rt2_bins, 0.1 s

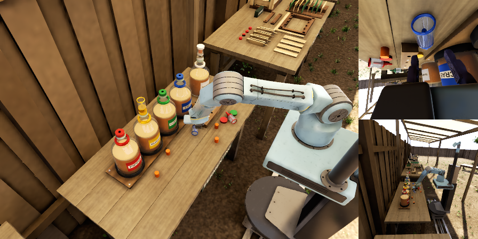R 566 74 64, 22 -45 -86, 90 44 0, 49. Base. Camera 149 845 1050, 39 -55 -74, -83 -55 -3

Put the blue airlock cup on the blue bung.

0 127 129 121 128 128 128 82 128 128 128
